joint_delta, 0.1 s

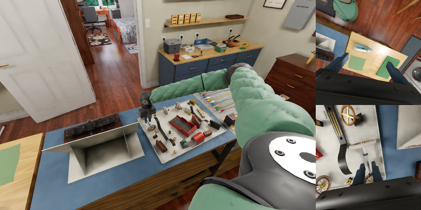R joints 73 57 -102 101 -105 66 -125, 720 -356 51, 0 0 -100, 11 99 0, 20. L joints 36 113 -17 113 116 -101 15, 470 650 655, 0 0 -100, 0 100 0, 110. Torso joints 883. Base. Head -34 41. Camera 130 -45 790, 62 -42 -66, -56 -83 0

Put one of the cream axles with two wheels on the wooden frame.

R496499499497497496500500 L501500500500500500500500 B500500500
